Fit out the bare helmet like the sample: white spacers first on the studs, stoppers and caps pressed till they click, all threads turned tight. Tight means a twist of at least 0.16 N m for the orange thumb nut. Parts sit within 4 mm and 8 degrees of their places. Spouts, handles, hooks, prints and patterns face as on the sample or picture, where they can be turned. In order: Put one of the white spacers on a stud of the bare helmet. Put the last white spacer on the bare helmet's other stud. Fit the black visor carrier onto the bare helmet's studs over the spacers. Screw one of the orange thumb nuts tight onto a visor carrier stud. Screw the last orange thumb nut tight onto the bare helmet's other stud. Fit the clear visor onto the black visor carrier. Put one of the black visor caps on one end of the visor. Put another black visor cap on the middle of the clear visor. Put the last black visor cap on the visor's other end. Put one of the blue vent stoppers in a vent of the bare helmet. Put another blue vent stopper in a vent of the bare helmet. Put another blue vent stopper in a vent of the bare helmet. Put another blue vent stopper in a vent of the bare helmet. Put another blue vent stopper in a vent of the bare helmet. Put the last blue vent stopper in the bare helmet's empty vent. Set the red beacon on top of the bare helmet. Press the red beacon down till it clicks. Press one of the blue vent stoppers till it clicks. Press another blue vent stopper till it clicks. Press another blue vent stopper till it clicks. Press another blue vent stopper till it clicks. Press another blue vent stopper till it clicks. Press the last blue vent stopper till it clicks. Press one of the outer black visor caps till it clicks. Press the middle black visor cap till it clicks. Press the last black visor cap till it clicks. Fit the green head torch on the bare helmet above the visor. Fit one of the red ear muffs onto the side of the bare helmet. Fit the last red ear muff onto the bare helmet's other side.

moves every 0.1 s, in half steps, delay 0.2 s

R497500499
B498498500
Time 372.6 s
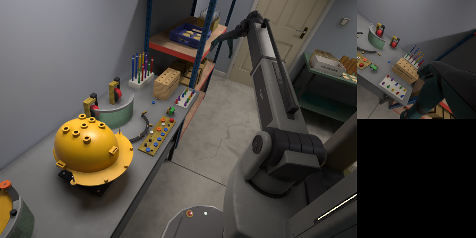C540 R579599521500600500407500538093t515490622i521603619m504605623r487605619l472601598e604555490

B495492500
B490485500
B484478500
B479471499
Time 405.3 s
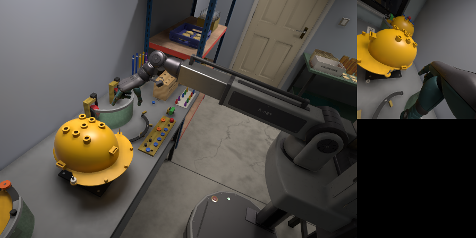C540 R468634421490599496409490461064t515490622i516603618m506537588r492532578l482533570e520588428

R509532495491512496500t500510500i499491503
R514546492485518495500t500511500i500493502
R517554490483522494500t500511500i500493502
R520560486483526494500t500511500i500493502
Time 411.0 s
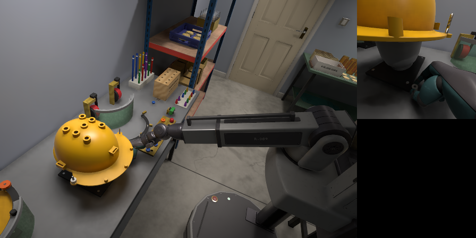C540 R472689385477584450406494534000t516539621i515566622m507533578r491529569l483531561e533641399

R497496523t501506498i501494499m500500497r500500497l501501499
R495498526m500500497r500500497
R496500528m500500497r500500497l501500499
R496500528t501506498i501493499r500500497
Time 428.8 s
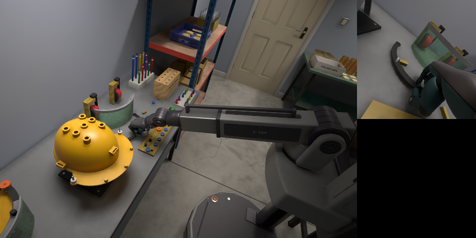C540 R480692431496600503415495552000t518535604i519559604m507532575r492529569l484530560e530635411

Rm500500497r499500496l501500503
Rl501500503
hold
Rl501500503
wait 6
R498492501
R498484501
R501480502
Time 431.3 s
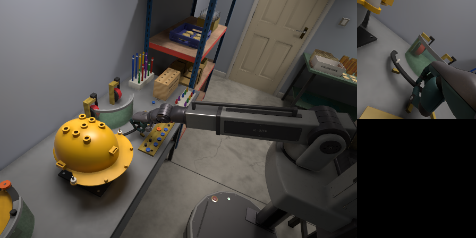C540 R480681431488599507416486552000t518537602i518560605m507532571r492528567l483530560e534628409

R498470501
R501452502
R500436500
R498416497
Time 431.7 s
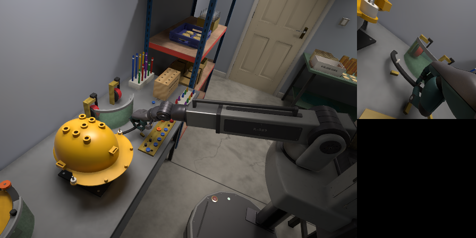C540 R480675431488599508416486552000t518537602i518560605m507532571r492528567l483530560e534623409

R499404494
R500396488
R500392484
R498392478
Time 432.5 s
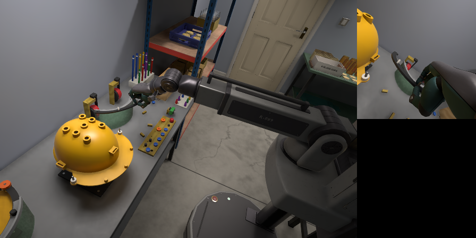C540 R480631423488599508416486552000t518537602i518560605m507532571r492528567l483530560e535586402

R492410440501498502500
R492416431503496505500
R492426423504494507500
R489436414505492509500
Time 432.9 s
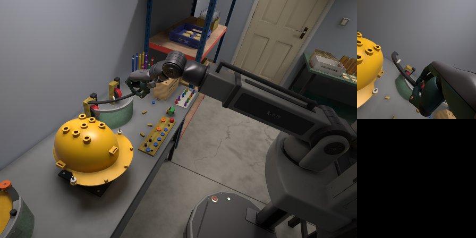C540 R478610409487599509415484550000t518537602i518560605m507532571r492528567l483530560e534570390

R488446409506492510500
R487460408506494510500
R488478409503494510500
R491498415503494510500
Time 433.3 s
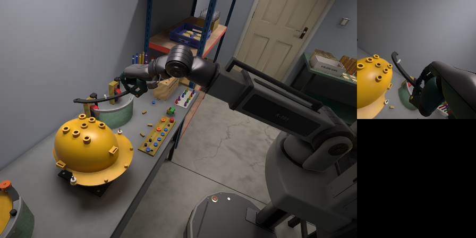C540 R476598389479597513414476545000t518537602i518560605m507532571r492528567l483530560e536563373

R494514422503494510500
R497532432502494508500
R500550442504494507500
R505570450505494509500
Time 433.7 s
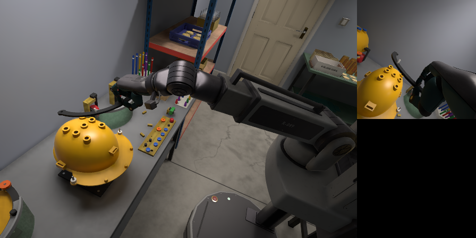C540 R474601371472595515414468541000t518537602i518560605m507532571r492528567l483530560e537567359

R510586454503492510500
R514598464503492510500
R515604475503492510500
R519602484503492510500
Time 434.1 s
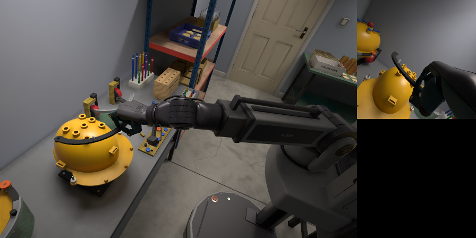C540 R476619360465592517415461535000t518537602i518560605m507532571r492528567l483530560e543585351

R518596492505494509500
R516582495504494507500
R513566499501494506500
R510548501500496504500
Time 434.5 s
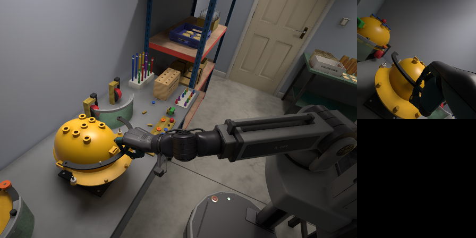C540 R480640357457588519416454529000t518537602i518560605m507532571r492528567l483530560e549605350

R507532500501498502500
R504516502
R500504504500500500500
R499500503
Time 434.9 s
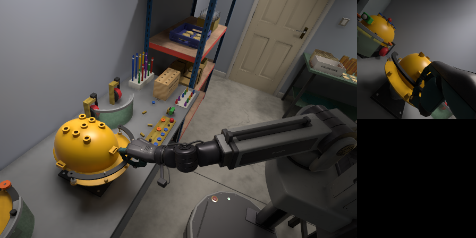C540 R481647357455587519417451527000t518537602i518560605m507532571r492528567l483530560e552612350

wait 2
R498504504500500504500
R499510505501498506500
R500512504500496504500
R499512503
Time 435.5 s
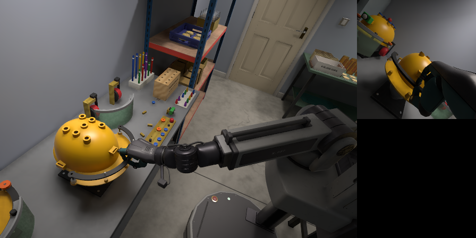C540 R481648357453586519418449527000t518537602i518560605m507532571r492528567l483530560e552614351

R499512503501500502500
R499512503
hold
hold
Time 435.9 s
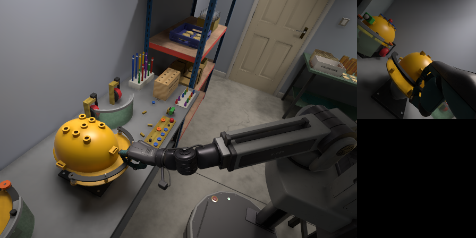C540 R481651358451585519419448525000t518537602i518560605m507532571r492528567l483530560e553617351

hold
R498502501
R498508501
R499510503
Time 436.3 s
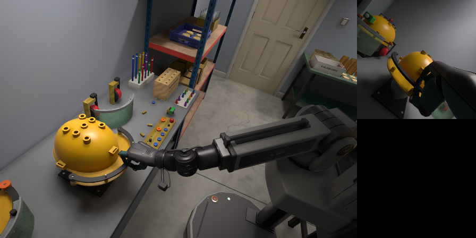C540 R481652357451585519419448525000t518537602i518560605m507532571r492528567l483530560e552617351

R499510503
R499510503
R499510503
R499508503
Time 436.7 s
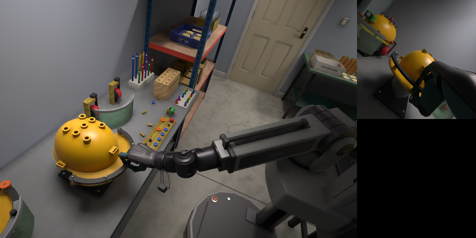C540 R481654357451585519419448525000t518537602i518560605m507532571r492528567l483530560e552619351

hold
R499500503
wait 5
Rt500502499i501495497r500500498l500500502
Rt500501500i500499500r500500499l500500501
Rt500499500i500501500r500500501l501500500
Rr499500500l501500500
Rt500498500i500501500r500500499
Rt500498501i500501500r500500499
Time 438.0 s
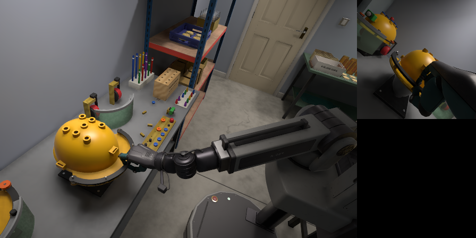C540 R481655358451585519419448525000t518537602i518562605m507532571r492528567l482529560e552619351

Rt500495502i499505501
Rt500492501i499509500m500501507r500500503l500501504
Rt500492502i499509500m500502509r500500505l500501505
Rt499495501i499504500m500504510r499502508l500502508
Ri499500500m499503508l500502506
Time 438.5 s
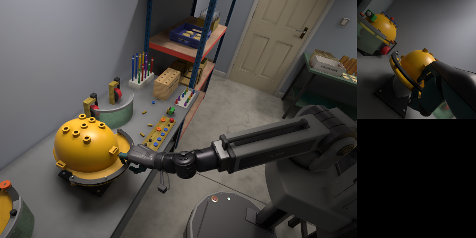C540 R481655358451585519419448525007t518529603i517570605m507532577r492528570l482530563e552620351

Ri500498500m499502506r499502505l500502505
Rt500499500m500501503
Rm500501502l500501502
hold
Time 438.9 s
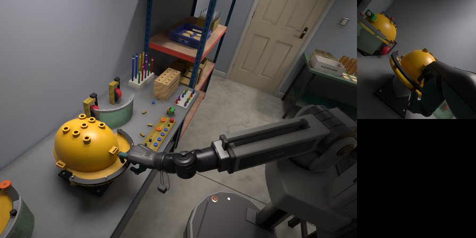C540 R481655358451585519419448525011t517526604i517569606m506536586r491531578l481532570e552620351

hold
R499488503l501500501
R499474503
R499468503m500500501
R498468501
R497466495498500497500
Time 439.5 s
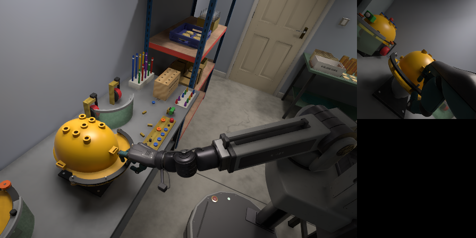C540 R481651358451585519419448525011t517526604i517569606m506536586r491531578l482532570e553616351

R498462492497500490500
R498460497496502489500
R495460503495502491500
R493470516496500493500
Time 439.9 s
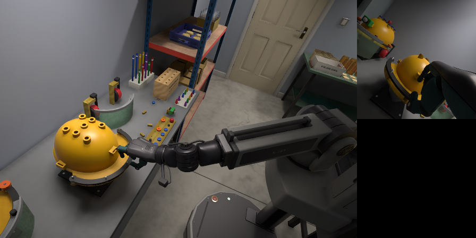C540 R481643356455588517416452526011t517526604i517569606m506536587r491531578l482532570e551607350

R494482525
R497490518499500498500
hold
hold
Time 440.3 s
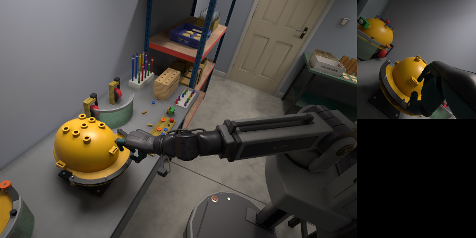C540 R480638359459590515414456528011t517526604i517569606m506536587r491531578l482532570e550602353

hold
Rt500499501i500501502
Rt501495506i499509509
Rt501482515i498521514
Rt500472516i498527511
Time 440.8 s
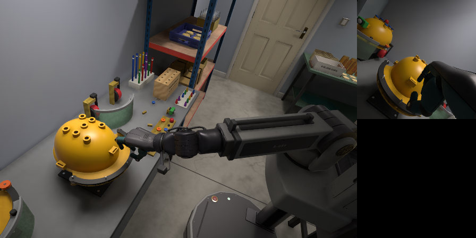C540 R480637359459590515414457528014t518524606i517572609m506536587r491531578l482532570e550602353

Rt498471510i500522504
Rt499482503i501514498
Rt500491500
hold
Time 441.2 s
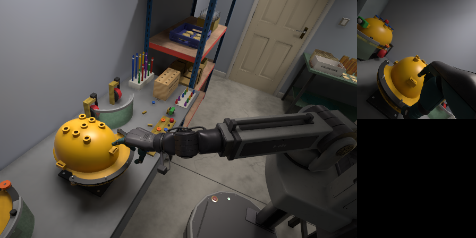C540 R480637359459590515414457528060t517493622i516601619m506536587r491531578l482532570e550602353

Rt498498500
R497496511t497505500i499497501
R495488526501502497500t498509500i499493502
R493478546499502494500t499511500i499491503
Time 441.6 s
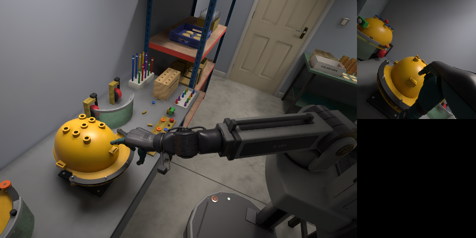C540 R480637360459590515414457528063t516491622i516603619m506536587r491531578l482532570e549602353

R491468568496502493500t500511500i500490502
R491462587496502493500t500511500i500491502
R490464601497502490500t500511500i500491502
R494474608497502488500t500509500i500493501
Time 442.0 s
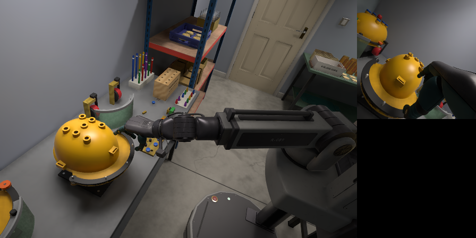C540 R479631373464592514413462530043t515505622i515591622m506536587r491531578l482532570e547595364

R498484610497502490500t500506500i500492501
R504500609497502490500t500504500i500491500
R513518608497502490500t500504500i500494500
R522538601497502490500t500505500
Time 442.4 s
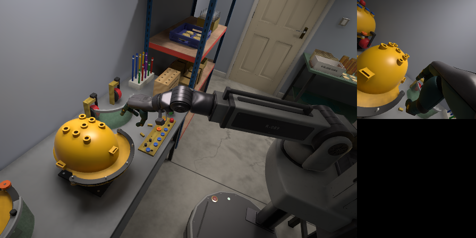C540 R479628396472595511410470532029t515515622i515581623m506536587r491531578l482532570e543589383

R528554590497502490500t500506500i500496500
R532564581498502489500t500499500i500494500
R535572575497502488500t501514496i502478497m500499497r500500497l501500498
R538576568496502489500t500497500i500499500m500501500r500501500l500501500
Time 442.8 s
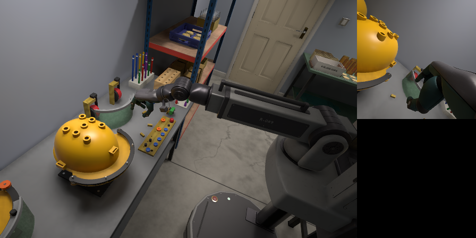C540 R485639416479597509408478533020t515520622i515575623m506536587r491531578l482532570e546595400

R541576566496502489500t500499500i499504500m500501501
R543576565496502489500t500497501r500500501
R544574567496502489500l501500501
R545570569496502489500
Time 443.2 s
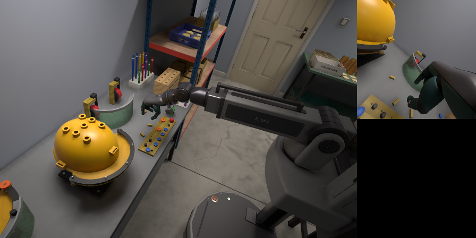C540 R494656431488599505407486535018t515521622i515572623m506537587r491532578l481533570e550606413

R546566573497502490500
R544562578497502490500
R544556583496502489500
R543548581496502489500
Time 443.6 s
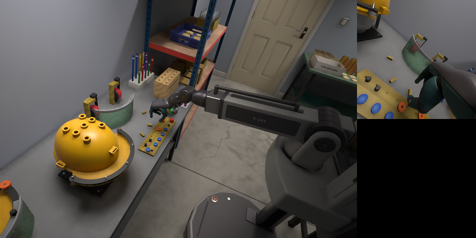C540 R505671447495600502407494536017t515522622i515573623m506537587r491531578l482532570e555617427

R539540577497502490500
R530532563498500492500
R520520546499500494500
R511512526
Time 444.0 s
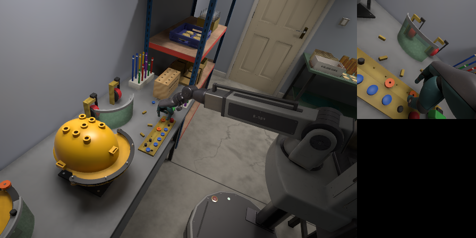C540 R513680463501600499407502537017t515522622i515573623m506537587r491531578l482532570e558623442

R504504511
R499500503
hold
hold
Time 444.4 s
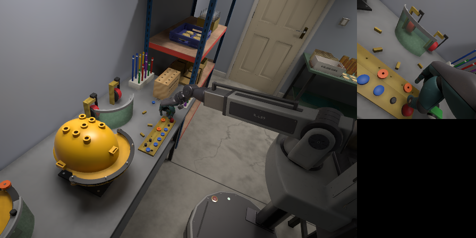C540 R515681466503600499407503537017t515522622i515573623m506537587r491531578l482532570e559624445

hold
hold
R497500499
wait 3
R495508496
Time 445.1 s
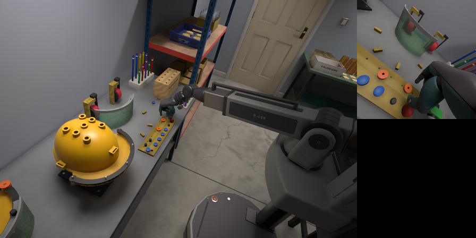C540 R515681466503600499407503537017t515522622i515573623m506537587r491531578l482532570e559624445

R490514492
R491520493
R495524496
R496522498
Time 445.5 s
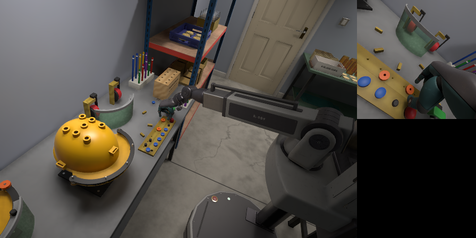C540 R513684465503600499407503537017t515522622i515573623m506537587r491531578l482532570e557626444

R497518499
R498510501
hold
hold
